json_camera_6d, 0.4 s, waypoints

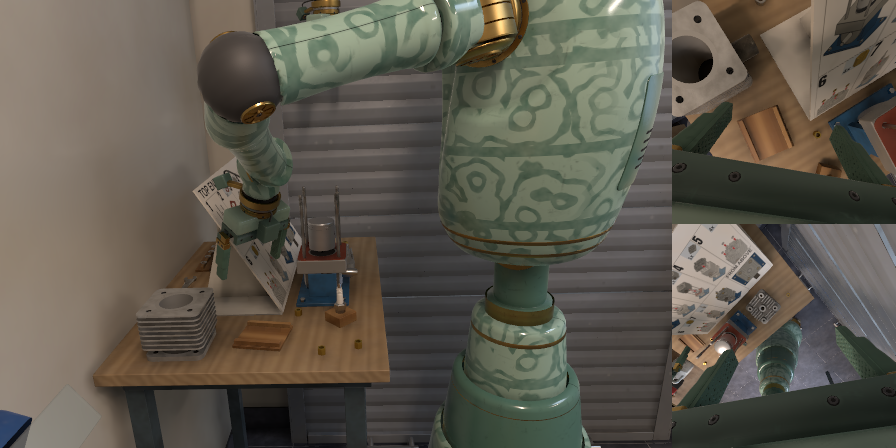R -17 -383 1248, 5 95 31, 52 -28 81, 110. L -159 69 937, -21 80 56, 71 -27 65, 110. Base. Camera 485, -4 -95 -31
{"right": {"position": [-0.017, -0.383, 1.248], "rotation": [-0.855, -0.121, 0.505, 0.517, -0.284, 0.807], "gripper": 0.110}, "left": {"position": [-0.159, 0.069, 0.937], "rotation": [-0.672, -0.537, 0.511, 0.710, -0.268, 0.651], "gripper": 0.110}, "base": [0.000, 0.000, 0.000]}

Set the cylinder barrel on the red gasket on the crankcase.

{"right": {"position": [-0.017, -0.383, 1.248], "rotation": [-0.855, -0.121, 0.505, 0.517, -0.284, 0.807], "gripper": 0.110}, "left": {"position": [-0.248, 0.084, 0.900], "rotation": [-0.966, -0.147, 0.213, 0.250, -0.318, 0.915], "gripper": 0.110}, "base": [0.000, 0.000, 0.000]}
